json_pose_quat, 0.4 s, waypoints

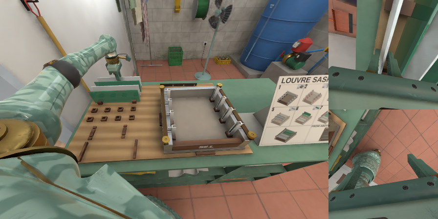R 401 -363 1058, -1 -1 -100, -1 -100 1, 110. L 557 602 835, -1 0 -100, -82 -57 0, 18. Base. Head 32 49. Camera 189 41 1243, 56 34 -75, 52 -85 0
{"right": {"position": [0.401, -0.363, 1.058], "rotation": [0.003, 1.000, -0.003, -0.003], "gripper": 0.110}, "left": {"position": [0.557, 0.602, 0.835], "rotation": [0.000, -0.885, 0.466, 0.004], "gripper": 0.018}, "base": [0.000, 0.000, 0.000], "head": [0.550, 0.851]}

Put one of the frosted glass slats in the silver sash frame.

{"right": {"position": [0.402, -0.363, 1.058], "rotation": [0.000, 1.000, 0.000, 0.000]}, "left": {"position": [0.557, 0.602, 0.841], "gripper": 0.000}, "base": [0.000, 0.000, -0.001]}
